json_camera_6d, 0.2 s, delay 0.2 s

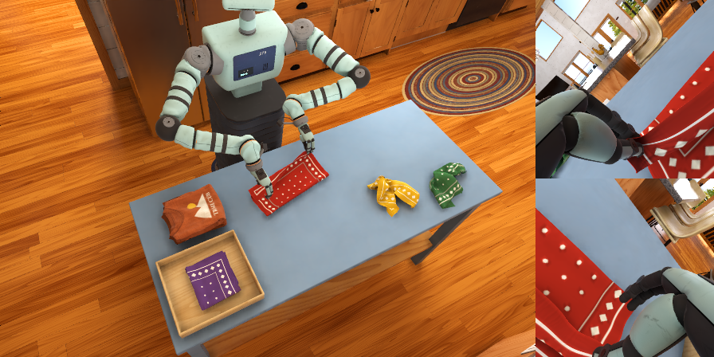R -16 42 1417, -6 53 85, 57 71 -41, 55, tips 13 6 105, 18 73 105, 4 73 105. L 172 -116 1508, 16 77 62, -51 -47 72, 0, tips 14 -33 105, 18 -43 106, 5 -41 106. Base. Camera 2098, 3 -57 -82
{"right": {"position": [-0.016, 0.042, 1.417], "rotation": [0.817, -0.464, 0.343, 0.574, 0.711, -0.406], "gripper": 0.055, "thumb": [0.013, 0.006, 0.105], "index": [0.018, 0.073, 0.105], "middle": [0.004, 0.073, 0.105]}, "left": {"position": [0.172, -0.116, 1.508], "rotation": [-0.843, 0.432, -0.322, -0.515, -0.470, 0.717], "gripper": 0.000, "thumb": [0.014, -0.033, 0.105], "index": [0.018, -0.043, 0.106], "middle": [0.005, -0.041, 0.106]}, "base": [0.000, 0.000, 0.000]}

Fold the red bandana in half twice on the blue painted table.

{"right": {"position": [-0.008, 0.043, 1.422], "rotation": [0.813, -0.468, 0.346, 0.579, 0.714, -0.395], "gripper": 0.055, "thumb": [0.013, 0.005, 0.105], "index": [0.018, 0.073, 0.105], "middle": [0.004, 0.073, 0.105]}, "left": {"position": [0.175, -0.117, 1.503], "rotation": [-0.840, 0.434, -0.327, -0.515, -0.444, 0.733], "gripper": 0.000, "thumb": [0.015, -0.057, 0.095], "index": [0.016, -0.027, 0.099], "middle": [0.004, -0.032, 0.102]}, "base": [0.000, 0.000, 0.000]}
